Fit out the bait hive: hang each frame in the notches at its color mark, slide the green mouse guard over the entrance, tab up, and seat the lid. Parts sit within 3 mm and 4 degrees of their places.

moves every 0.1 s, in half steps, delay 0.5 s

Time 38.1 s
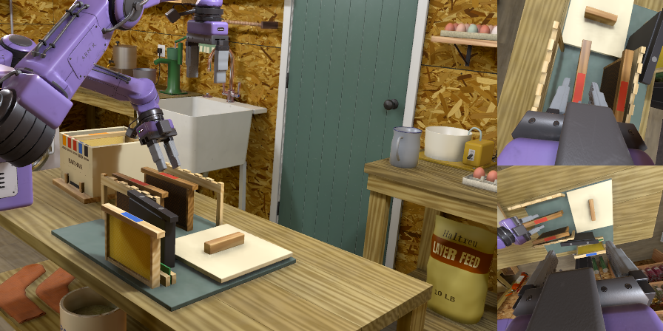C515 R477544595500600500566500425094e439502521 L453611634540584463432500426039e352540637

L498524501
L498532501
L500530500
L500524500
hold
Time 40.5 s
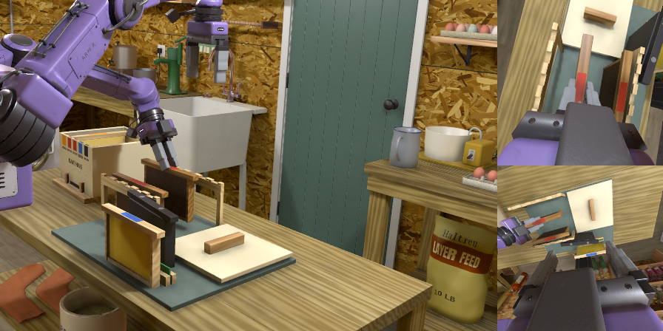C515 R477544595500600500566500425094e439502521 L453608634540584463432500426020e352539637

L421422610500450500500
L422426612500448500500e424482497
L420434612500448500500
L420448614500448500500
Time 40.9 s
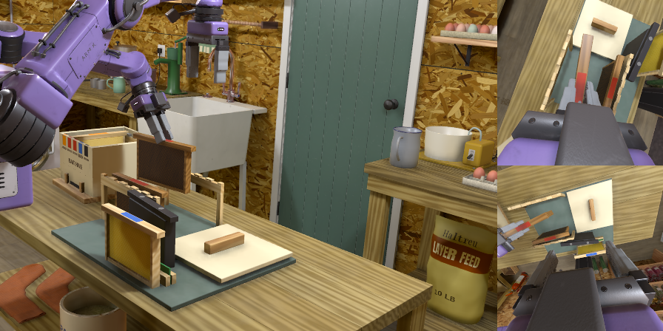C515 R477544595500600500566500425094e439502521 L447591642545584469443500418020e343531637

L418464615500448500500
L418480615500448500500
L418490613500448500500
L418496613500446500500
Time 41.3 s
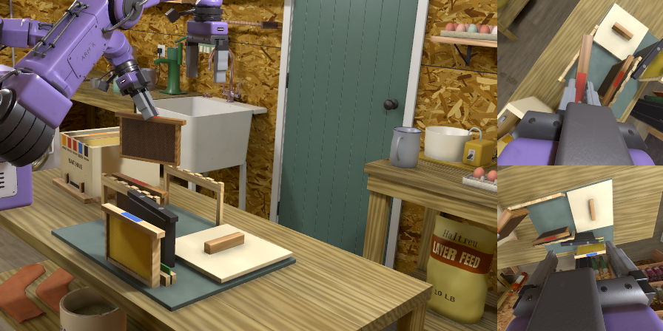C515 R477544595500600500566500425094e439502521 L435579659551584482467500406020e330526637

L417498615500446500500
L417500615500446500500e477508498
L415500616500448500500e484510501
L414500614500448500500
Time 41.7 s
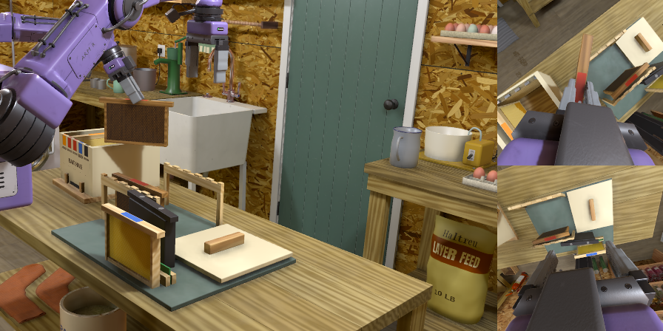C515 R477544595500600500566500425094e439502521 L423572677554584497495500400020e320525636

L415500612500448500500
L420498604502450499500
L429498593502456499500
L446498572502466501500
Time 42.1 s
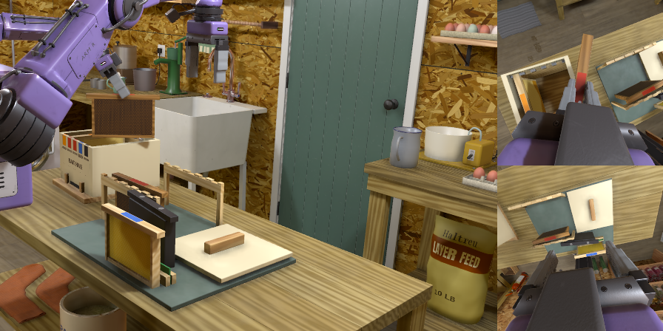C515 R477544595500600500566500425094e439502521 L410571695553584513524500403020e315525635

L462498550501476502500
L479498529
L489498513500492500500
hold
